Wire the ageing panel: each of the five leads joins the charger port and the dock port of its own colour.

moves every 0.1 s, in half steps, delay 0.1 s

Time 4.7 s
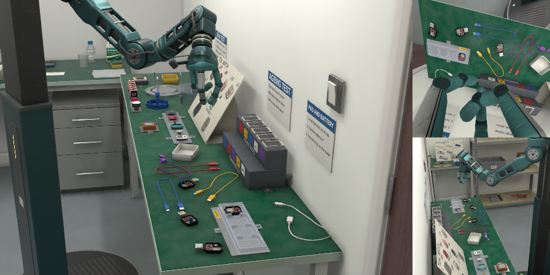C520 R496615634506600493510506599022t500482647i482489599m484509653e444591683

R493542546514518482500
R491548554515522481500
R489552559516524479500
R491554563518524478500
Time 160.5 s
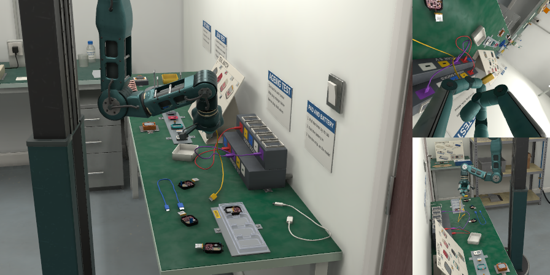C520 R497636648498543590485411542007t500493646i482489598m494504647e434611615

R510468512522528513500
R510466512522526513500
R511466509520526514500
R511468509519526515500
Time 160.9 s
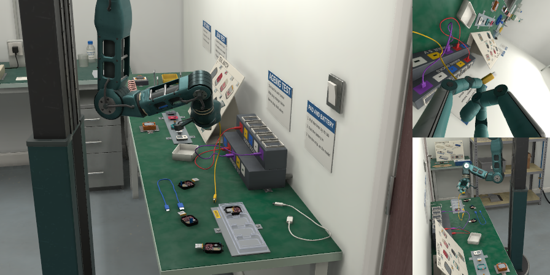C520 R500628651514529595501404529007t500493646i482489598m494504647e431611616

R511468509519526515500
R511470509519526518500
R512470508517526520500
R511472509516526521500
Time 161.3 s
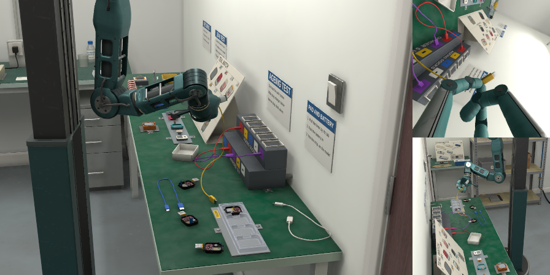C520 R503621652530519594519403514007t500493646i482489598m494504647e428611617

R511476509514524522500
R511482509513522524500
R509488508508520522500
R509494508506516519500
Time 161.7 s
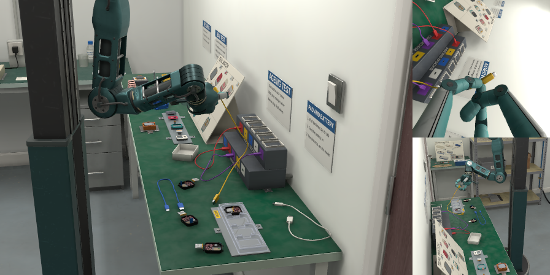C520 R506616654543516589536407500007t500493646i482489598m494503647e426610618

R508498509505512515500
R505500506502506509500
R501500502
hold
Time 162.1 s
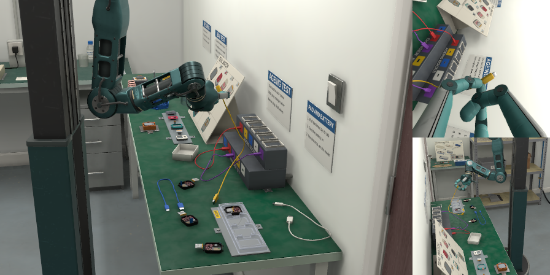C520 R507616656548519586544410495007t500493646i482489598m494503647e426610617

hold
hold
hold
hold
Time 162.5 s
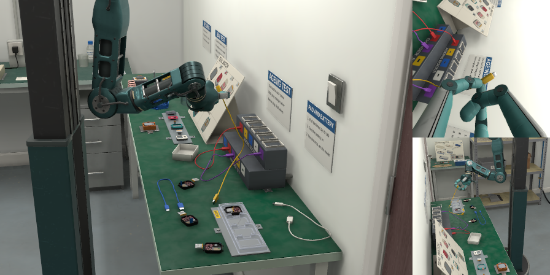C520 R507616655548519586544410495007t500493646i482489598m494503647e426610617

R504504505501506507500
R508508512502512514500
R510514518501516523500
R511518522500518527500
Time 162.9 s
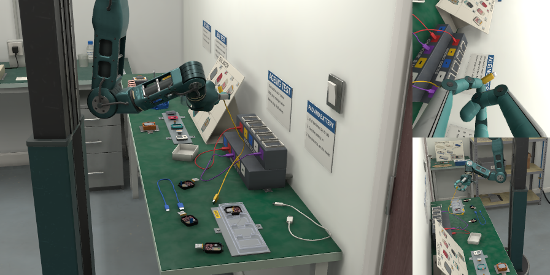C520 R508617657551521583550414491007t500493646i482489598m494503647e426610616

R512522526498520528500
R511524528498522528500
R509526529495522528500
R506528529495522528500
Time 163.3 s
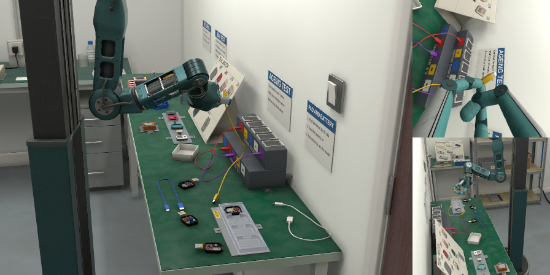C520 R511622662558534574565426483007t500493646i482489598m494503647e427610614

R506530529495522528500
R508530530494522527500
R505530533492522528500
R502532533492524528500
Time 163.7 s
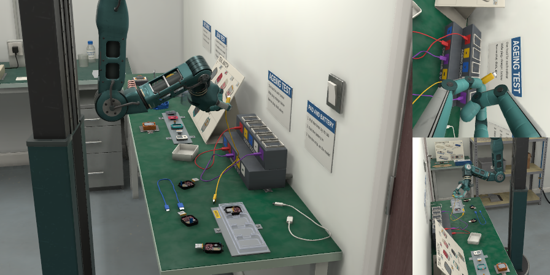C520 R513629669560549563576440475007t500493646i482489598m494503647e430611612

R502532533492524528500
R502534533492522528500
R503534534491522526500
R502534536491524526500
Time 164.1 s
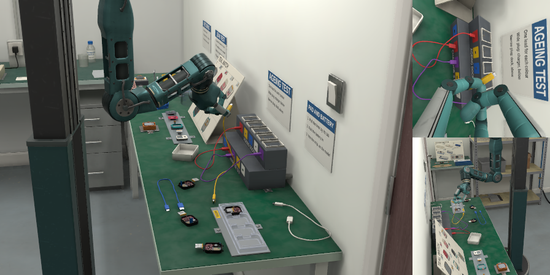C520 R513637676558565549581454464007t500493646i482489598m494503647e436611613

R500532534491524526500
R500532534491524526500
R502534536491524526500
R500534537490524525500
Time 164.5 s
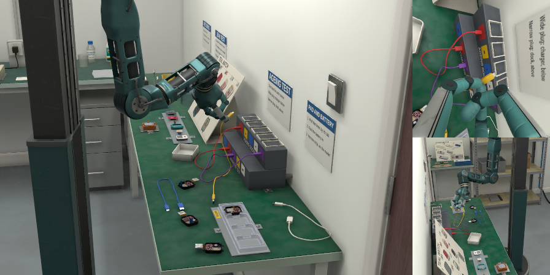C520 R513645683552579533581467452007t500493646i482489598m494503647e445611618

R499532535490524525500
R500532534490524525500
R502534533490522525500
R503532531490522522500
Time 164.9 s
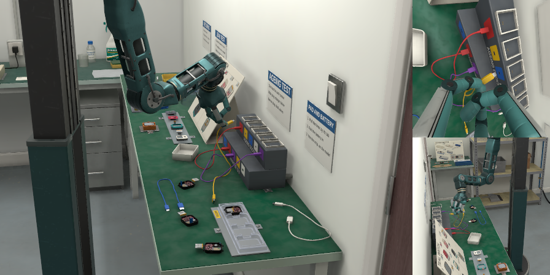C520 R513652690541590518576477440007t500493646i482489598m494503647e453610626

R505528530491520521500
R505526527492518518500
R507524523493516517500
R509524519495514512500
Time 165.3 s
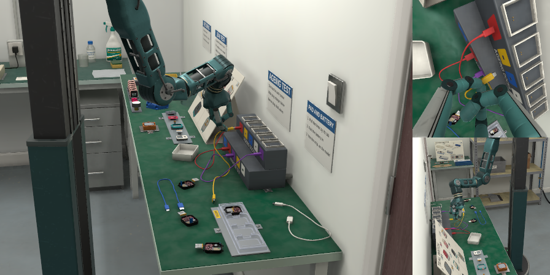C520 R514659696529596506570483430007t500493646i482489598m494503647e461606634

R510520515495510510500
R510516512497508508500
R510512512498508507500
R511510509497506505500
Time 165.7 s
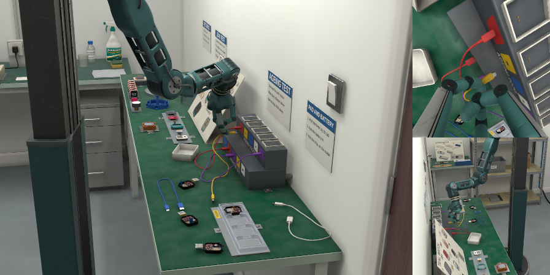C520 R516663699522598500565486425007t500493646i482489598m494503647e466603640

R512506505
R515502502
hold
hold
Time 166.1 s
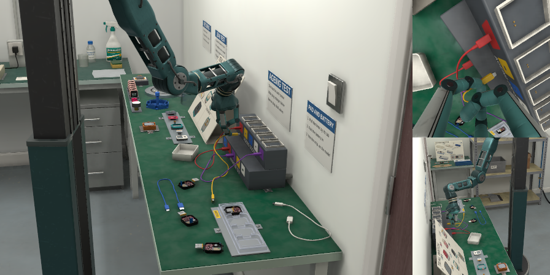C520 R518664701520598499564486424007t500493646i482489598m494503647e470601643

hold
R500500500
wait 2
R508500501503500500500
R517500501
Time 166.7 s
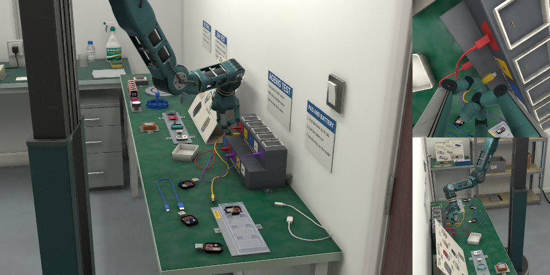C520 R518664701520598499564486425007t500493646i482489598m494503647e470601643

R520500501503500500500
R515500502503500503500
R511500501
R508500501
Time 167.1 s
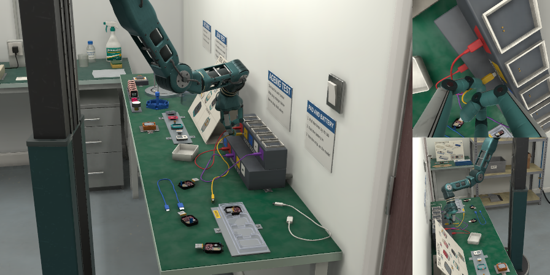C520 R522665701519598501564488424007t500493646i482489598m494503647e473599644

R506500500
R506498500
R507498502
R510498502
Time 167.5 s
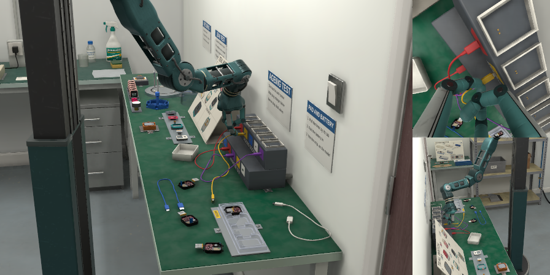C520 R523665701518598501564489424007t500493646i482489598m494503647e474598644

R511498504
R513498502
R515498503
R520496504
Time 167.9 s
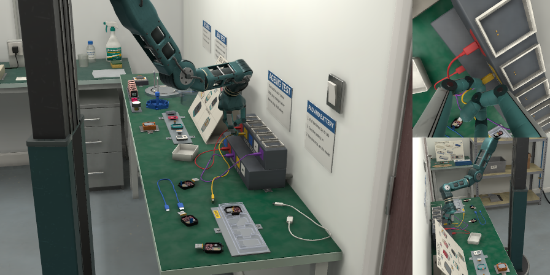C520 R524664701518598501564489424007t500493646i482489598m494503647e476597645

R521496506
R522496504
R525496505
R525496505
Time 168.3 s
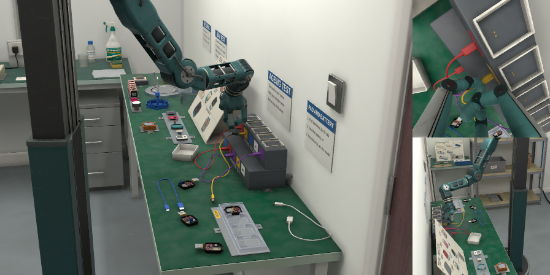C520 R525664701517598500565489424007t500493646i482489598m494503647e477596646

R527494506502502496500
R529494506t500503499
Rt500506497
Rt500509494
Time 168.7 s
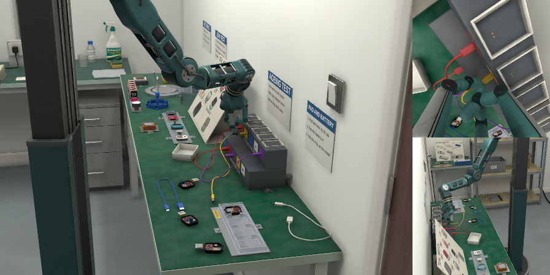C520 R525664701517599500564489424007t500493646i482489598m494503647e478595646

Rt500511492
Rt500512492
hold
R522494504
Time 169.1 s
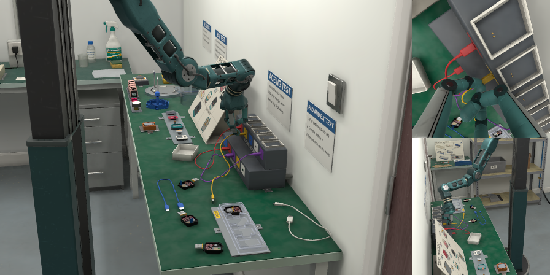C520 R525664701516599500564489424007t500493646i482489598m494503647e478595646

R518496503
R513498502
R508498501
R504500499
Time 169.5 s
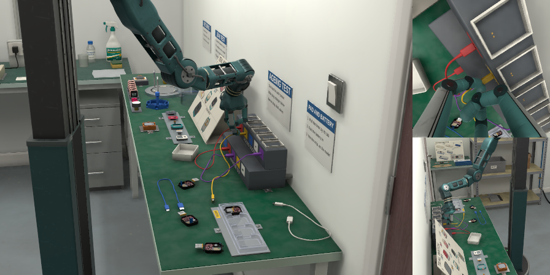C520 R525664701518598501564489424007t500493646i482489598m494503647e477596646

R502500499
hold
R502500499t500503499
Rt500506497m514492489
R500500500t500509494
R502500499t500495498m496502501
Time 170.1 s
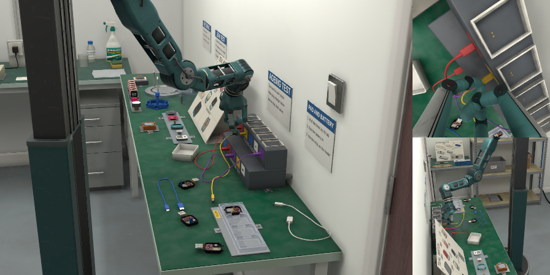C520 R525664701519598501564489424007t500493647i482489598m494503647e476597645

Rt500487501m487507504
Rt500487501m485508506
Rt500488500m484509506
Rt500496500m495503503
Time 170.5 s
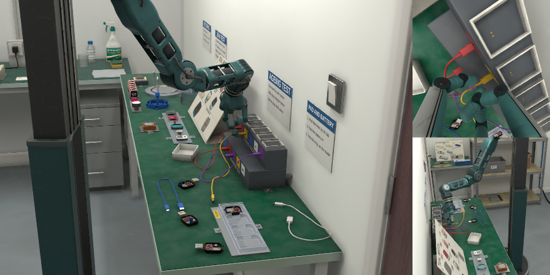C520 R525664701519598501564489424023t500481647i482489598m483510651e476597645

Rt500501500m502499501
Rt500504501m505497500
hold
Rm503498499
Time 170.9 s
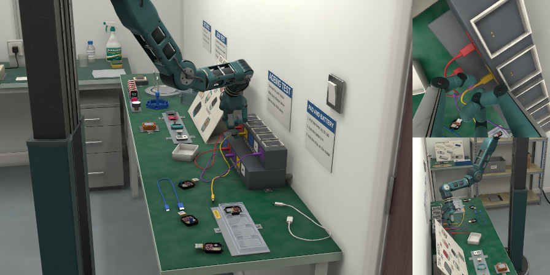C520 R525664701519598501564489424024t500481647i482489598m482510653e476597645

Rm502499500
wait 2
R496494501
R490488501500498500500
R483484499
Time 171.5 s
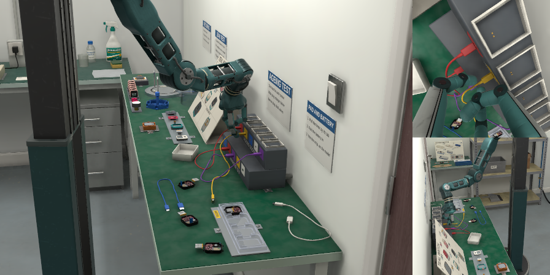C520 R524663702519598501564489424021t500482647i482489598m485509653e475598645

R479480497
R475476493
R473474484500504500500
R468472469497512500500
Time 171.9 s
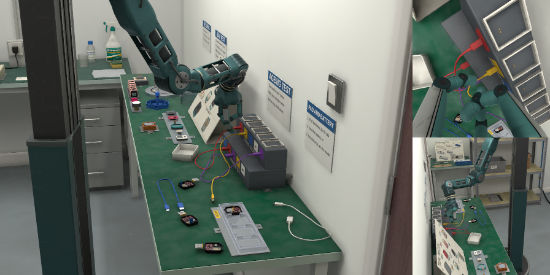C520 R520659700519598501564489424021t500482647i482489598m485509653e472600643

R466474452497522500500
R470480441497530500500
R479486433494536500500
R485492431494538500500
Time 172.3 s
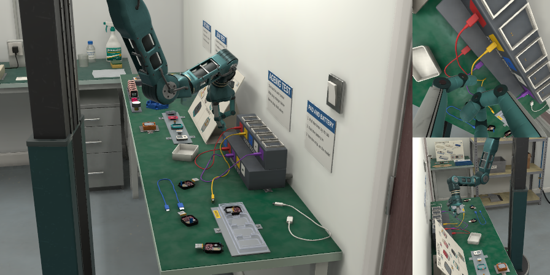C520 R513654690519598496550487414021t500482647i482489598m485509653e463606635

R488496431494536500500
R492500433496536498500
R495502433495538497500
R495504433493538498500
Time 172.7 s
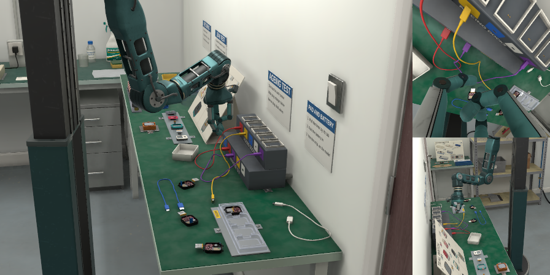C520 R511653674518598488524484404021t500482647i482489598m485509653e455609626

R496506435494536500500
R497508436496536498500
R499510438496536498500
R497514439496536498500
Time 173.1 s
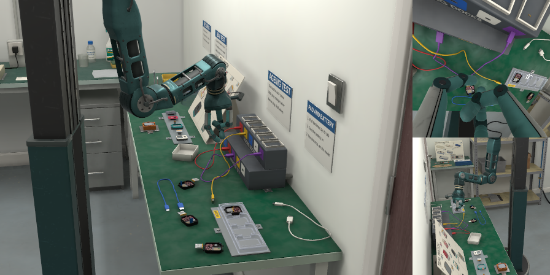C520 R510654660514597480497480402021t500482647i482489598m485509653e448611620

R497516439493536498500
R497518442493536498500
R497520444496536498500
R498524449496536498500
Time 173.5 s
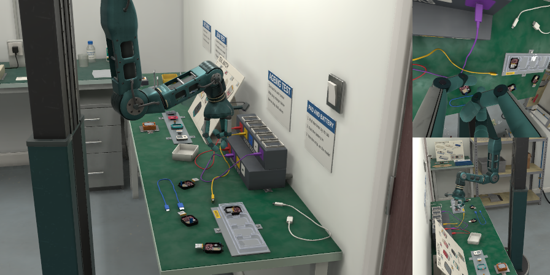C520 R509658647508596474470477407021t500482647i482489598m485509653e443611616

R499528450496538498500
R498536454494536500500
R494542460493536498500
R495544470495534497500
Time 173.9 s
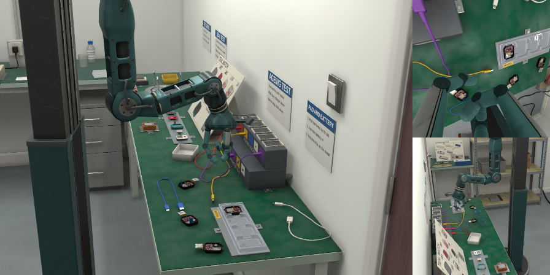C520 R508665636501595469446474420021t500482647i482489598m485509653e439611614

R494546478496530498500
R495544485497526500500
R496538493499522498500
R497532497499518498500
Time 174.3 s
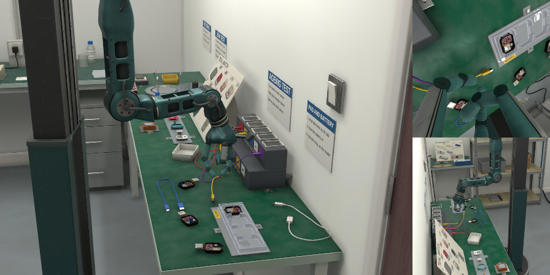C520 R507674632494594467429473435021t500482647i482489598m485509653e437611613

R497528500500514500500
R497524500500512500500
R497520500500510500500
hold
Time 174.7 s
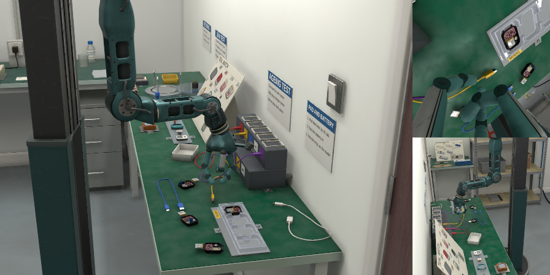C520 R506680632491594468423473443021t500482647i482489598m485509653e438611614

R500502500
hold
hold
R493502480
R487504461499502498500
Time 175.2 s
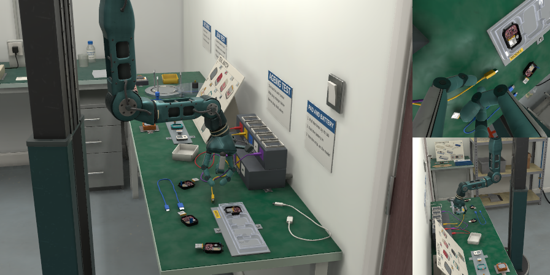C520 R506681631491594468422473443021t500482647i482489598m485509653e438611614

R483504453
R486504459500502500500
R490514474
R498524491
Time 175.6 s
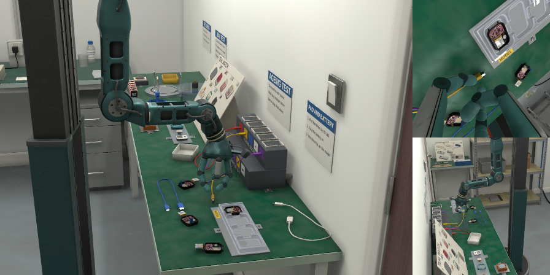C520 R503682622490594468421473445021t500482647i482489598m485509653e433611612

R503524500
R505516503
R508508501
R513502499
